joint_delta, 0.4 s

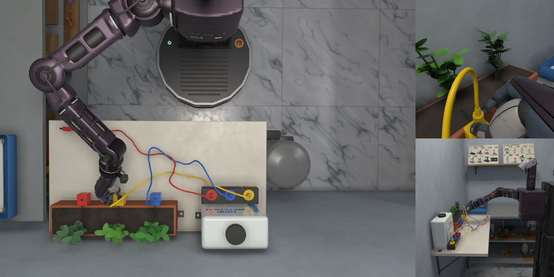R joints 86 60 -103 100 25 -55 144, 619 -294 117, 62 34 -71, 50 -86 2, 2, tips 15 29 104, 14 50 105, 6 38 52, -8 36 47, -18 35 43. Torso joints 664. Base. Camera 397 -21 1207, 2 2 -100, 0 100 2

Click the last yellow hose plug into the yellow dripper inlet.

R501499500499507498495498t501522491i503478490m500500500r500499500l500500500 B500500500
